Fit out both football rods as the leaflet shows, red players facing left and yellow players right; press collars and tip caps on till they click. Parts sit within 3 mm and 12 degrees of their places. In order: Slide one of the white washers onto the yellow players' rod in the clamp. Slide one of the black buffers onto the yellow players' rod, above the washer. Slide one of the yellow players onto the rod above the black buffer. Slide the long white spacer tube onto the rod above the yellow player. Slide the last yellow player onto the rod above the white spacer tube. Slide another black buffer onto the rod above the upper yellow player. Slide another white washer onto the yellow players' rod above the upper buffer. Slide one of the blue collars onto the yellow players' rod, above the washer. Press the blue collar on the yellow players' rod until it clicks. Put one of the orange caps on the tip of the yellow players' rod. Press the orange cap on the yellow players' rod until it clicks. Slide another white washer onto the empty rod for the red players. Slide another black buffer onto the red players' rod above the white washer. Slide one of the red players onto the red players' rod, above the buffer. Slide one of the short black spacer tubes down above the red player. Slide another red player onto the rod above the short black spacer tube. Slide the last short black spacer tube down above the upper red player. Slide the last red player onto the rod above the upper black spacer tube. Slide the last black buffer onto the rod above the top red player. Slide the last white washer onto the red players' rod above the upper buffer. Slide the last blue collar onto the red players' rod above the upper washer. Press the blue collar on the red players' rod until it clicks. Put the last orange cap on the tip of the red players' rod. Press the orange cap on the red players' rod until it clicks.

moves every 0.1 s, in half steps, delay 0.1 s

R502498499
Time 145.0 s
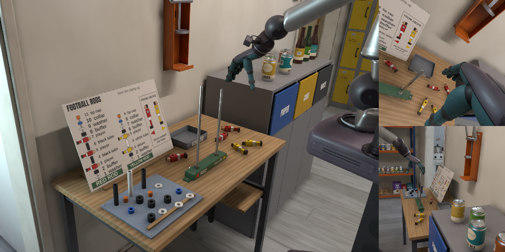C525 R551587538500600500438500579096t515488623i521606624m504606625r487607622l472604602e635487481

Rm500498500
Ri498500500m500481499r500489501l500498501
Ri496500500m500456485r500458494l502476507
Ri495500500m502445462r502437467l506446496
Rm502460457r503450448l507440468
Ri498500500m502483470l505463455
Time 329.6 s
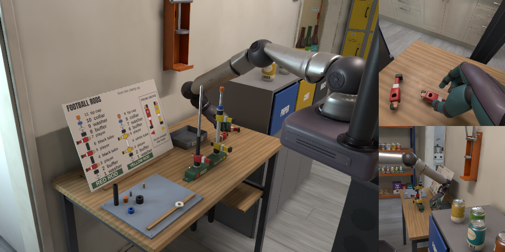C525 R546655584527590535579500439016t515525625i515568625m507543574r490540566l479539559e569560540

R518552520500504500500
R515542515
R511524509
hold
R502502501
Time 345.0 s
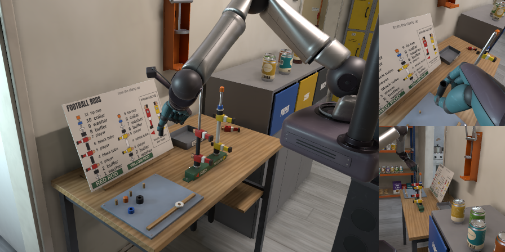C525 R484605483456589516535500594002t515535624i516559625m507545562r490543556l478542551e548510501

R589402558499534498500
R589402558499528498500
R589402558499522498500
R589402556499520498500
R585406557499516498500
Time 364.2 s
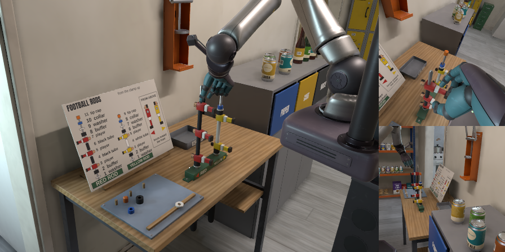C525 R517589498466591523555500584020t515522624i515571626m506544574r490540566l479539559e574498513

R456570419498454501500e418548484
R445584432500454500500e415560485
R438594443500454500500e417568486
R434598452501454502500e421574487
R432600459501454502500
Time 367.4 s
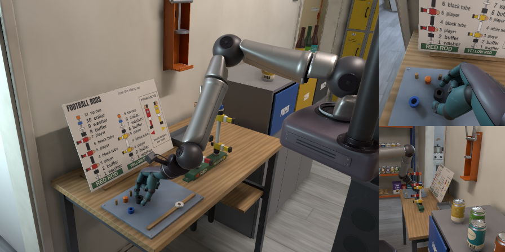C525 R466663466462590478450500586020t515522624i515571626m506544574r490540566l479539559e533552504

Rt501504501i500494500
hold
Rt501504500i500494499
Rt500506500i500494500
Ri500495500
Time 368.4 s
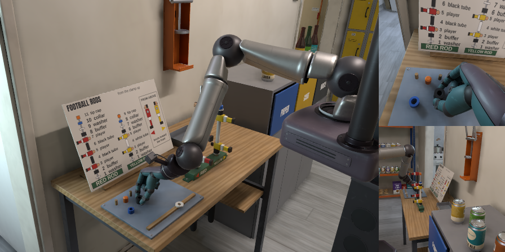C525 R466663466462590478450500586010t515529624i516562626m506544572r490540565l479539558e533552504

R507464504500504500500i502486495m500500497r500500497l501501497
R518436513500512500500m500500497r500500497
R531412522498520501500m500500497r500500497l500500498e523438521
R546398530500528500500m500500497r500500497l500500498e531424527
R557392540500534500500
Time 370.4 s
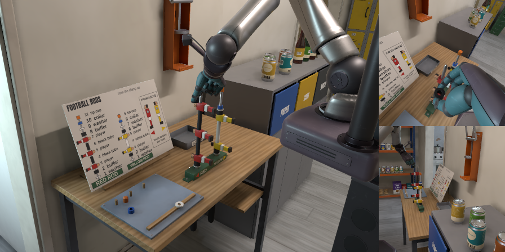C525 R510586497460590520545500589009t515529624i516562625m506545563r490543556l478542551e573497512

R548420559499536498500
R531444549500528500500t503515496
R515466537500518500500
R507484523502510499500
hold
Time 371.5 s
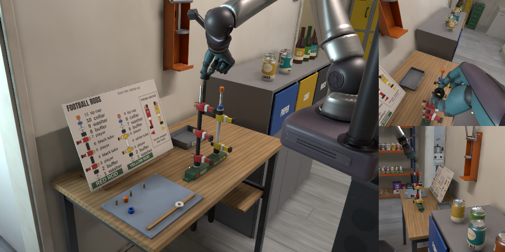C525 R517573509466590528564500577009t516529624i516562625m506545563r490543556l478542551e587489510

R485516515
R489518512
R496520507
R501522502
R502526499
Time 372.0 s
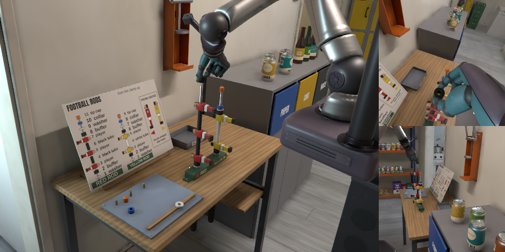C525 R514576511466590528564500577009t516529624i516562625m506545563r490543556l478542551e584492512

R502528499
R502530499
R502534499
R504542499
R502552499
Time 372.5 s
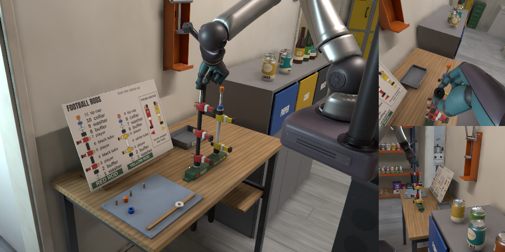C525 R514583511466590528564500577009t516530624i516562625m506545563r490543556l478542551e580494514

R502558499e468534520
R504550499
R504536499
R502520499
hold
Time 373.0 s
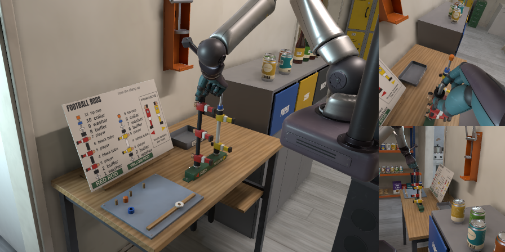C525 R514593511466590528564500577009t516530624i516562625m506545563r490543556l478542551e575500517

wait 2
Rt501510498i501489497
Rt500503499i500496499
Rt500499500i500501500
Rt500497500i500503500
Rt500495500i500505500
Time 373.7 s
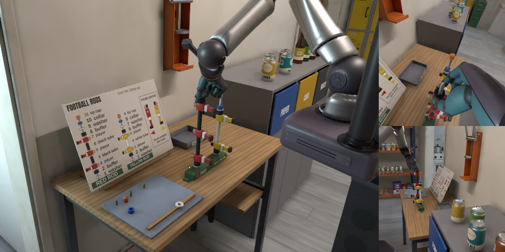C525 R514594511466590528564500577011t516529624i516564626m506545563r490543556l478542551e574501517

Rt500492500i500508500m500498503r500498504l501498503
Rt500495500m500498507l500499503
Ri499503500m500499508r500498507l501498505
R506496498t499500500m500500506r500500504l500499503
R511482495m500500505r500500504
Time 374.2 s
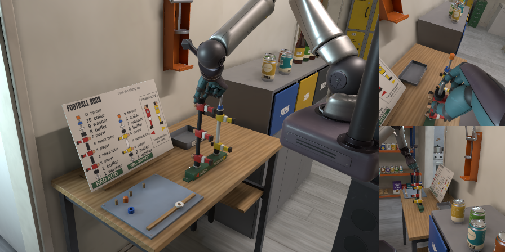C525 R514594511466590528564500577021t516522624i516572626m506543569r490541560l478540554e574501517

R518468489m500500502r500500502l500500502
R522460481m500500502r500500502
R524462474498496501500r500500502
R514474463497488497500l500500502
R504488449496480495500r500499501
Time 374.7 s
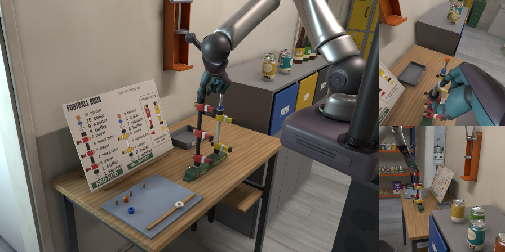C525 R517588508466590528564500577021t515522624i515572626m507543574r490541565l478540558e578497515

R486504435496468493500l501500501
R474520424495460491500
R466534424495456491500e448530498
R461548430495452491500
R459566443495452491500
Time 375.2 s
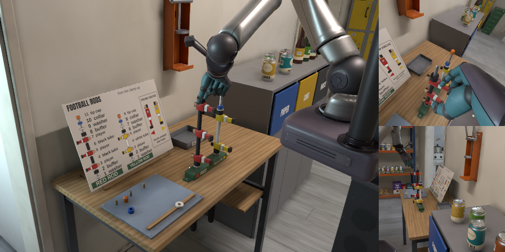C525 R513590495466592518545500589021t515522624i515572626m507543574r490540566l479540559e573497513

R459582458498450492500
R457600473499450496500
R459614487499450498500
R466624489498450501500e446578522
R475626484499450502500e448582521
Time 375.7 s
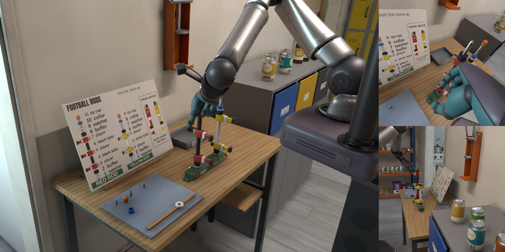C525 R504607487467594505512499599021t515522624i515572626m507543574r490540566l479540559e561508514

R485620471500450506500e448582515
R495612454498452509500
R508604435497452511500
R519598422495452512500
R524594416495454512500
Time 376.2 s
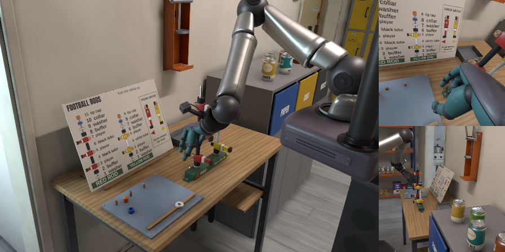C525 R500632480464593492477500597021t515522624i515572626m507543574r490540566l479540559e550525517

R522588417495458512500e448592479
R516576431496466507500e459584481
R507560450497478505500
R502536472
R501518487499496502500
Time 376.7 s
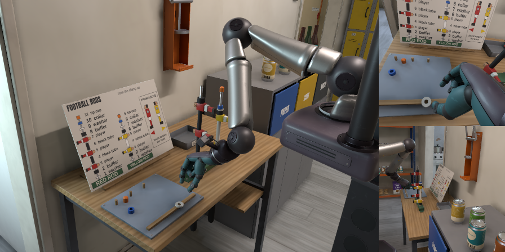C525 R502649464462590479451500587021t515522624i515572626m507543574r490540566l479540559e540542513

hold
hold
hold
R499508498
R495522495
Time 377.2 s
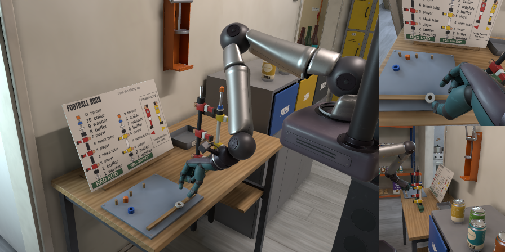C525 R502652462462590478450500586021t515522624i515572626m507543574r490540566l479540559e539544512

R487540491
R482552488
R482550488
R485540490
R491524492
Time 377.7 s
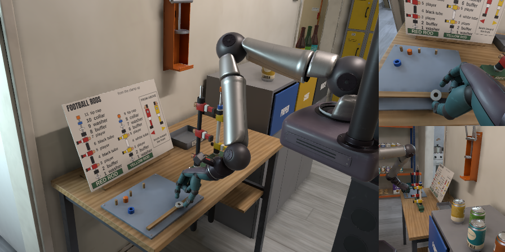C525 R499661461462590478450500586021t515522624i515572626m507543574r490540566l479540559e536551509

R497512497
hold
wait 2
Rt500505500i500494500
hold
Rt500505500i500494500
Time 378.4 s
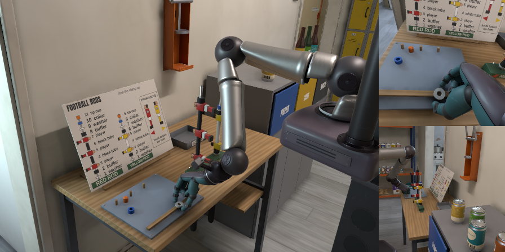C525 R498663460462590478450500586020t515523624i515571626m507543574r490540566l479540559e535554508

Rt500504500i500494500
Rt500504500i501494500
Rt500501500i500497499
Rt500506499i501493498m500500499r500500499l500500499
Rt501508498i501492497m500500497r500500497l500500497
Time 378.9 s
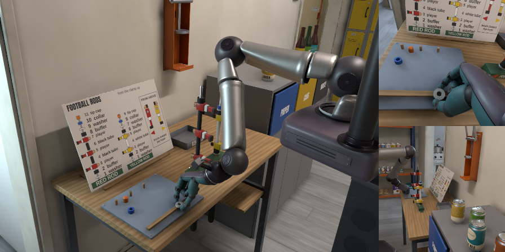C525 R498663460462590478450500587012t515527625i515565626m507543574r490540566l479540559e535554508

R502490501t500510498i501491498
R503472503500502500500m500500497r500500497l501500497
R510446512500508500500t501510498i501491498m500500497r500500497
R519420524501518498500t501509498m500500497r500500497l500501498
R529400537503528497500m500500497r500500497l500500498e531426527
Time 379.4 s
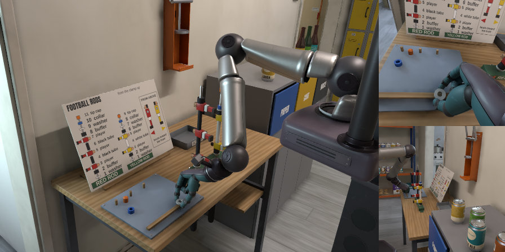C525 R498659461462590478451500587011t515528625i515564626m507543570r490540562l479540556e536551509

R539392549503536495500m500500497r500500497l500500498
R545390556503542495500m500500497l500501498
R547388555501546496500m500500497r500501498l500501498
R545384549501548496500m500500497
R544378544501548496500e557412519
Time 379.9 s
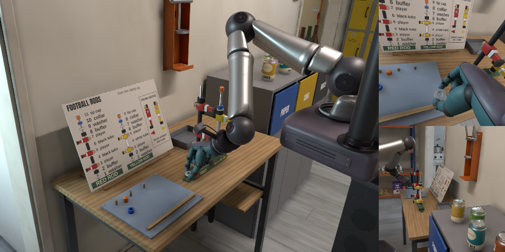C525 R505638471460591489474500597011t515528625i515563626m507544565r490540558l479541552e544534515

R540374538501548496500m500501498r499501499l500501499e560416514
R538372533499550498500e563418511
R535372534500550500500e567420508
R532374539501548502500r500502499e573424508
R527378551501548502500
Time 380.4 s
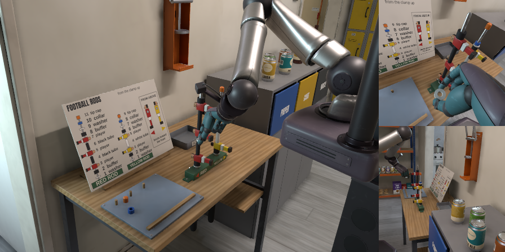C525 R513612479461592503509500600011t515528625i515563626m507545562r490541557l478542551e557516518

R523384560501548502500
R518388570501548504500
R516392579501548504500e593424484
R511400582501548504500e588430479
R507408583503546503500
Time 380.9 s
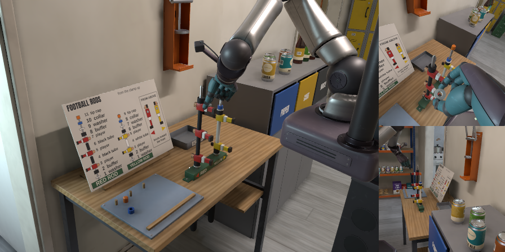C525 R518589492462591517542500591011t515528625i515563626m507545562r490543556l478542551e575502518

R501428575503538503500
R493452562503528503500
R493474541e515484487
R496488524
hold
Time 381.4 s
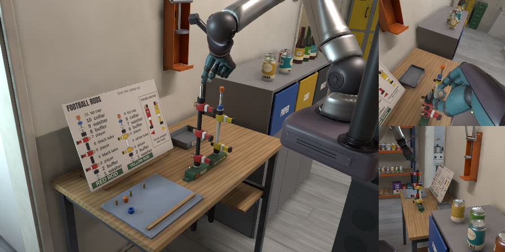C525 R518575507466590527563500578011t515528625i515563626m507545562r490543556l478542551e585494515

R502498501
hold
hold
R497504503
R490508509
R484512515500502500500
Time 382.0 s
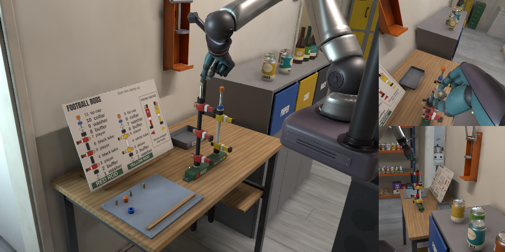C525 R517575509466590528563500577011t515528625i515563626m507545562r490543556l478542551e585493514

R484516517
R487518512
R494520508
R499524502
R502526501
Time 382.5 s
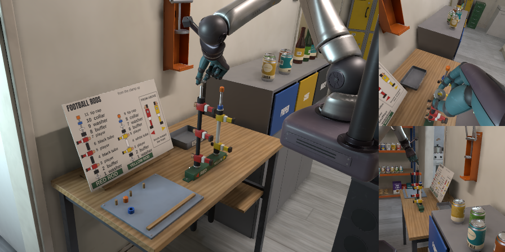C525 R514578511467590528564500577011t515528625i515563626m507545562r490543556l478542551e582496516

R504528499
R504532499
R504540499
R502546499
R502542499
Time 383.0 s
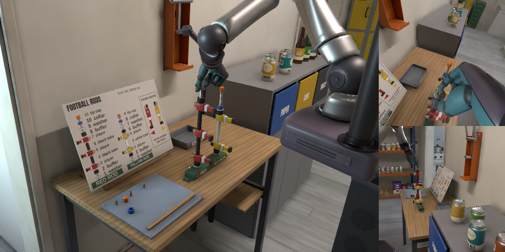C525 R514585511467590528564500577011t515528625i515563626m507545562r490543556l478542551e579498517

R504534499
hold
hold
R502502499
Rt502509497
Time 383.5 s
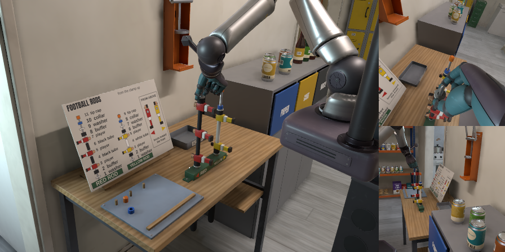C525 R514591511467590528564500577011t515528625i515563626m507545562r490543556l478542551e575501519

hold
hold
Rt500504499i501495499
Rt499500501i500499500
Rt499498501i500502500
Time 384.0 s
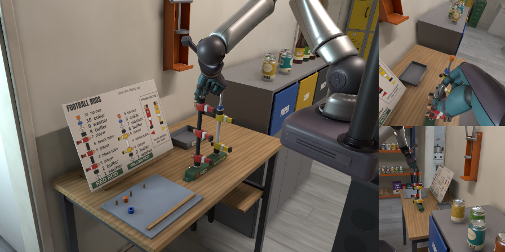C525 R514592511467590528564500577011t516528624i515564626m507545562r490543556l478542551e575502519

Rt500496500i500504500
Rt500494499i500508499m500500502r500499502l500499501
Rt500496500i500506500m500499506r500497503l501497503
Rt500499500i500503500m499500507r500498506l500499504
Rm499500506r500499504l500499503
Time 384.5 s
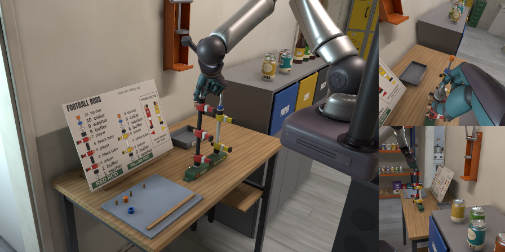C525 R514592511467590528564500577021t515522624i515571625m507544565r490541558l478540552e575502519

R508490498t500501500m500500506l500501504
R512476492i500499500m500499504r500500502l501499504
R519464486m500500502r500500502l501499504e523482493
R523462479500498500500m500500501r500500502e525478493
R520472467500494500500r500500502e514484490
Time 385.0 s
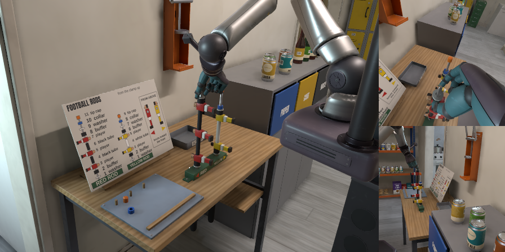C525 R515589510466590528564500577020t515523624i515571626m506543573r490540563l479539558e577500518

R507492452500488500500m500500501r500500502
R489518434499480498500r500500502
R472540417499472498500
R457560408498466499500
R449574409498462499500
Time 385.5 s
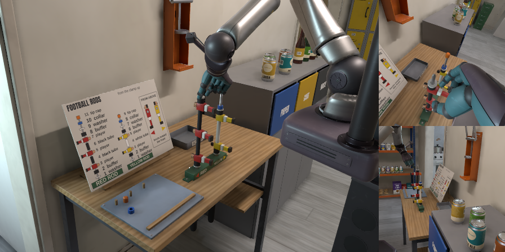C525 R514588500464590525556500583019t515523624i515571626m506543574r490540566l479539560e574499515

R442584415498460499500e403566480
R437592425499458498500
R433598434500456500500
R432602443500456500500
R431604447500456500500
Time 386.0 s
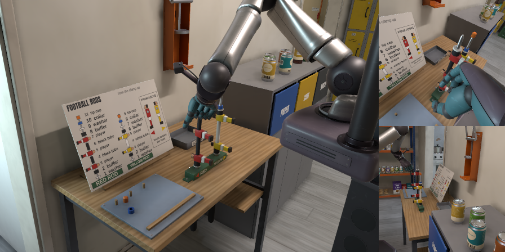C525 R501606483461591513531500595019t515523624i515571626m506543574r490540566l479539560e554512511

R428604452498458501500
R426602453499456502500e441580477
R426602453499456502500e447580476
R426598446501456502500e451578473
R427594440501456502500
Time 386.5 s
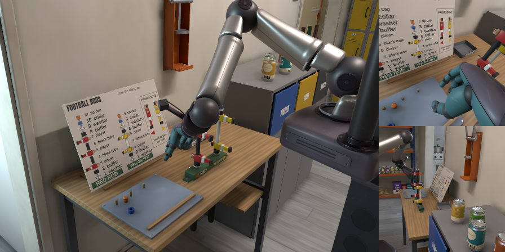C525 R486628472459591500500500600019t515523624i515571626m506543574r490540566l479539560e540528506

R427588434499456504500
R428582431499458504500
R437572441499466504500
R452558456499476504500
R470540475
